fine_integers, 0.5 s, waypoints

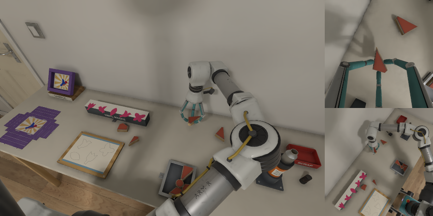R 696 -272 67, 0 0 -100, -100 2 0, 35, tips 0 -24 199, 20 12 199, -21 12 199. Base. Camera 122 -298 721, 67 22 -71, 27 -96 -4
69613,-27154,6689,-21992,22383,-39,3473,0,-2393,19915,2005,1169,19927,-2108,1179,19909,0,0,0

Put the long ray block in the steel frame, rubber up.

60315,-25857,7604,-25846,17855,1,1972,0,-1798,19790,1150,692,19666,-1259,823,19706,-10,2,-1
